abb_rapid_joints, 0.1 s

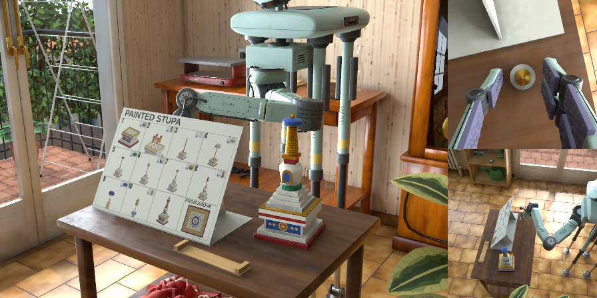R joints -57 92 82 124 104 82 -56, 719 -53 39, 40 -8 -91, -20 -98 0, 46. Torso joints 574. Base. Camera 1862 1056 606, -76 -58 -29, -61 79 -2
MoveAbsJ [-57.2,91.6,82.4,124.2,104.3,81.7,-56.1], vmax, fine, tool0;
g_MoveTo 45.7;
Set_torso [573.6];
Set_base [0.0,0.0,0.0];

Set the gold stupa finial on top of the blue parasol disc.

MoveAbsJ [-57.6,91.4,82.4,124.5,104.7,81.4,-56.2], vmax, fine, tool0;
g_MoveTo 5.7;
Set_base [0.0,-0.1,0.0];
